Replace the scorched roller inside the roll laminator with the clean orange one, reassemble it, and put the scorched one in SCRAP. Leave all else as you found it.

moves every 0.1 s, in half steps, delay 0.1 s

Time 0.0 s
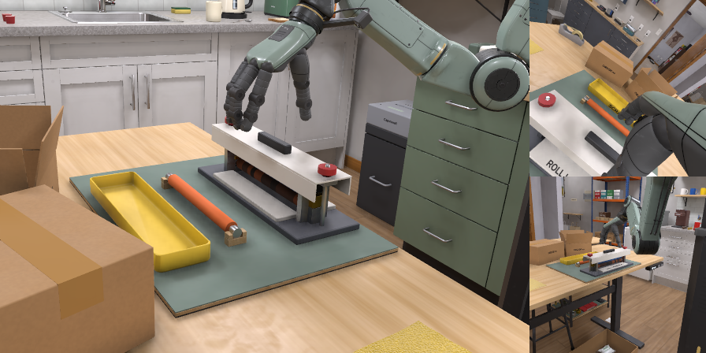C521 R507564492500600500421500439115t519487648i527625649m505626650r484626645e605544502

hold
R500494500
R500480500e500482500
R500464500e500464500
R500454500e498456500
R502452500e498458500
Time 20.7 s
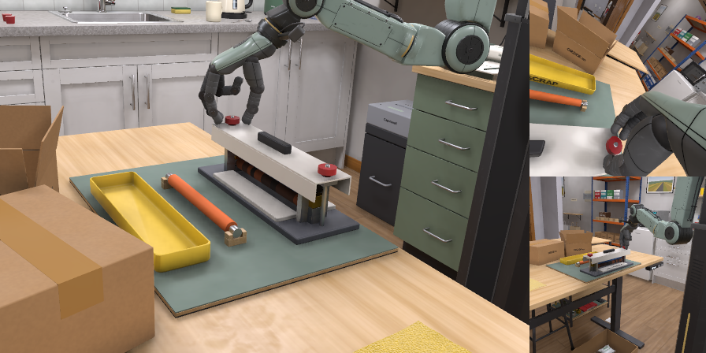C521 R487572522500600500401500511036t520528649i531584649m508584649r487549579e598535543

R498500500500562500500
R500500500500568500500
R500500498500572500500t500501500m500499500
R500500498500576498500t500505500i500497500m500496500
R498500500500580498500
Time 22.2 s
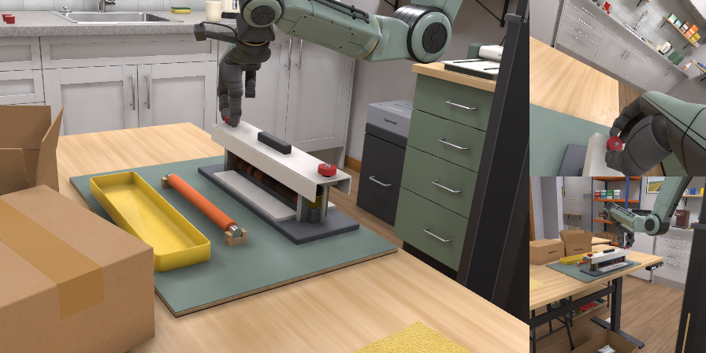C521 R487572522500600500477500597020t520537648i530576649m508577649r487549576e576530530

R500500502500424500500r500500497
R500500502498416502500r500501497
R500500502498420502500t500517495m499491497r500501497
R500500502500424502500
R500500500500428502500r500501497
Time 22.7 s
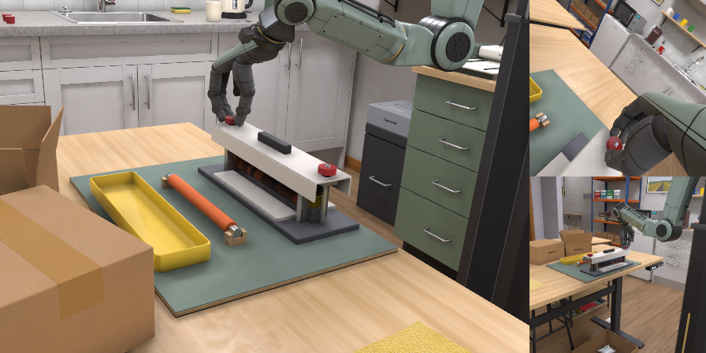C521 R487572522501600500419501559020t521536648i530575649m508576649r487550571e593535539

R500500500500432502500
R498500500500436502500
R498500502500440502500i500495499m500492497r500501498
R498500502498440500500
R498500500498440500500
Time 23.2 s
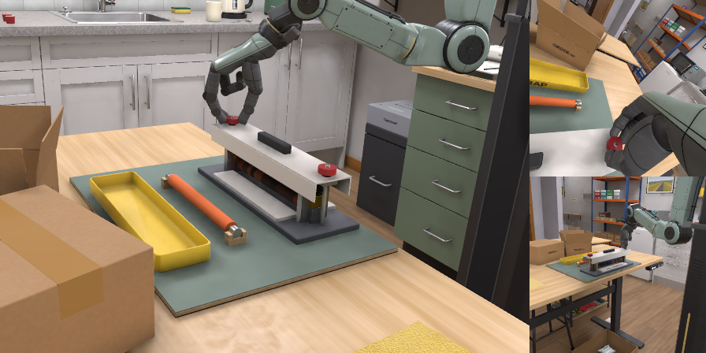C521 R487572522500600501400500501020t521536648i530576649m508576649r487551568e599535543

R498500500498440502500
R498500500498440500500
R498500500500440500500
R498500500500438500500
R498500500498434500500
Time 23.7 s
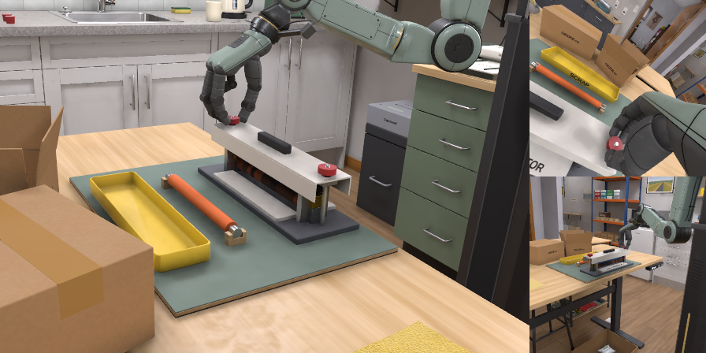C521 R487572522499600501416500446020t521536648i531575649m508576649r487551567e592535544

R498500500498428498500t498517495
R496502497498424498500
R496502497498420498500
R498500498500418498500
R498500498500416498500
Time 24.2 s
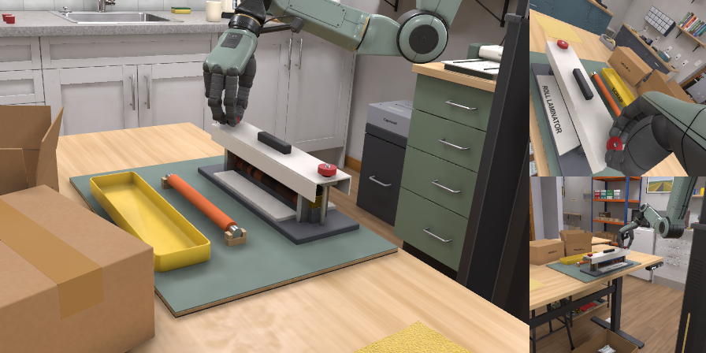C521 R487572523499600500472500404020t520536648i531575649m508576649r487551567e573530547

R498500498498416498500
R498500498498432498500t499509498i500498500m500496499
R498500498500466498500t500501500i500499500m500499500
R500500498500506498500t500499500i500501500m500501500
R500500498500548500500
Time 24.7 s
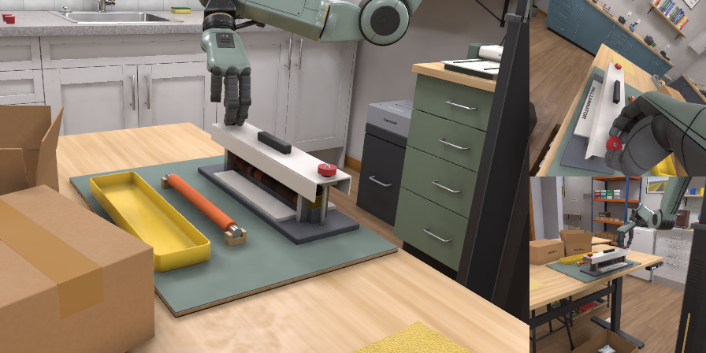C521 R486572523500600500525500403022t521535649i531576649m508576650r487551567e560525547

R500502498500576500500t499500500i500501500m500501500
R502500498500584500500t500500499i500501500m500501500
R502500498498582500500t500496500i500505500m500505500
R500500500498580500500t500494500i500507500m500506500r500498505
R500500500500578500500t500494500m500505500r500498506
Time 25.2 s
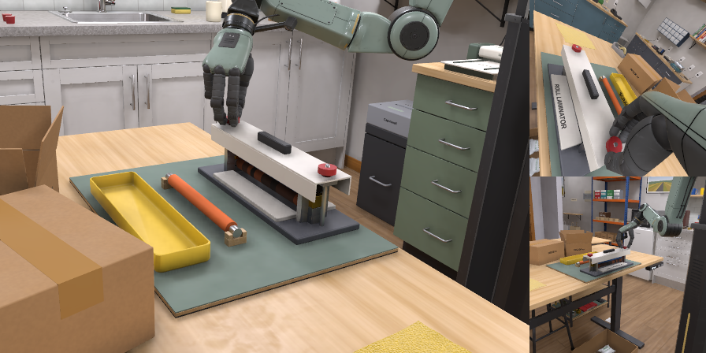C521 R487572522500600500456500410029t520531648i531580649m508580649r487551567e581533546

R500500498502574500500t500497500m500503500r500499506
R502500498500572502500t500500501r500499507
R502500498500568502500t500501500r500499506
R500500498500564500500t500501500r500499505
R500500500500562500500
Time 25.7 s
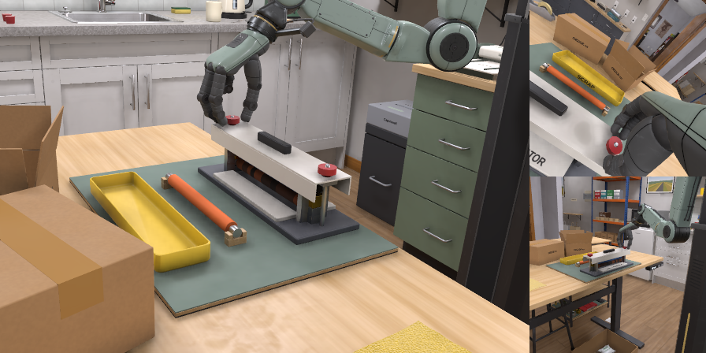C521 R487572522500600499407500464037t520528649i531584649m508584650r487548578e596535544

R500502500502560500500
R500502498502558500500
R500500498502558502500
R500500500500560500500
R500500500500562500500
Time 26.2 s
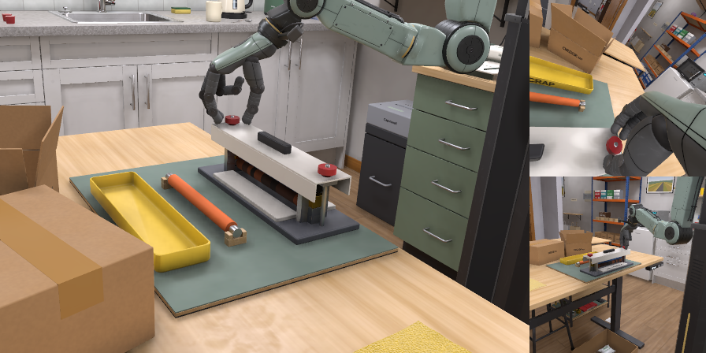C521 R487572522500600500401500515037t520528649i531584649m508584650r487548579e598535542

R498500500500564500500
R498500498500568498500
R498500498500572498500t500503500i500498500m500498500
R500500500500578498500t500505500i500497500m500496500
R500502500500582498500i500497500m500496500
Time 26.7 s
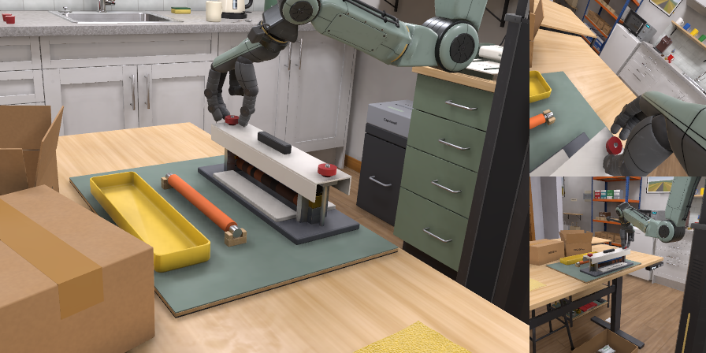C521 R487572522499600499431500573034t520530649i531583649m508583650r487548579e587533536

R500500500500584498500t500504500i500496500m500496500
R500500500500568498500t500504500m500496500
R500500498500534498500t500499500i500497500m500496500
R500500500t500501499i500501500m500501500
Rt501506498i499499500m500499499r500500499
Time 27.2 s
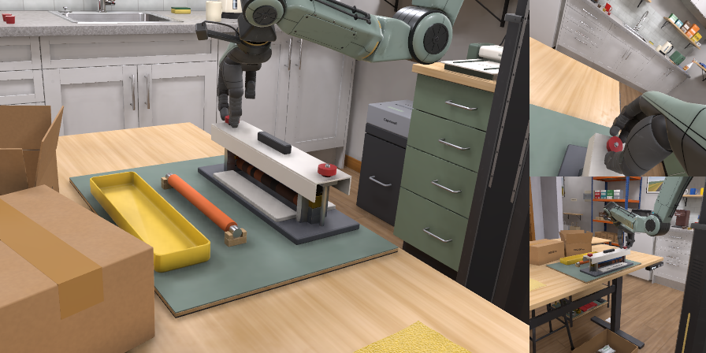C521 R486572522499600500480500598025t519533649i531578649m508577650r487548579e574529529

Rt501512497i499497499m500496498r500500496
Rt501513497i499495499m500495498
R500500500500496498500t501514497i500495499m500494499r500500496
R500500502500468498500t501515496i500495499m500493498r500500497
R500500502500434500500t501517495i499494498m500492497r500500497
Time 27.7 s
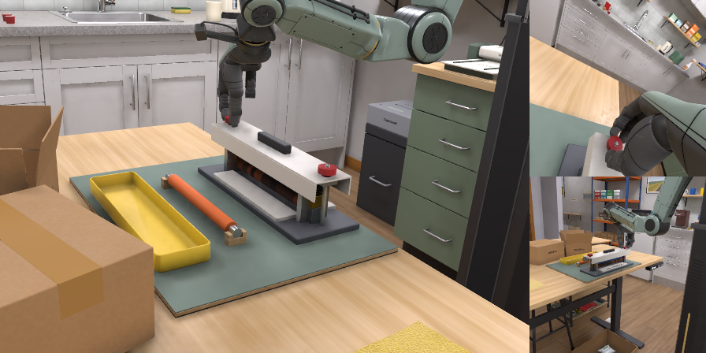C521 R487572522500600500475500597021t520536648i530576649m508577649r487548575e577530530

R500500502500420502500r500501497
R500500502500416502500r500501497
R500500502500420502500r500501497
R500500502500428502500
R500500502500432502500r500501498
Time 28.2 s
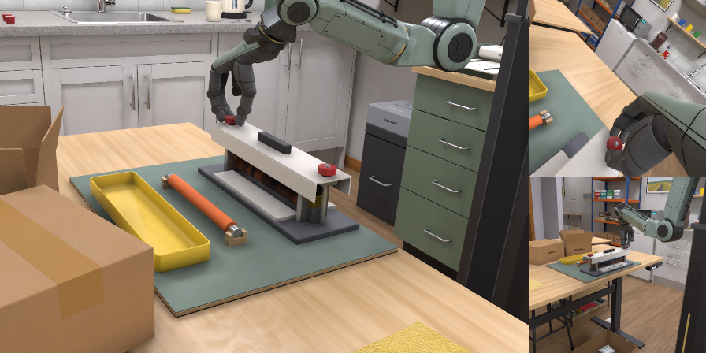C521 R487572522500600500416500555020t521536648i530576649m508576649r487550570e594535540

R498500502500434502500
R498500502498438500500
R498500500498440500500t500517495r500502499
R498500500500440502500
R498498500500440502500
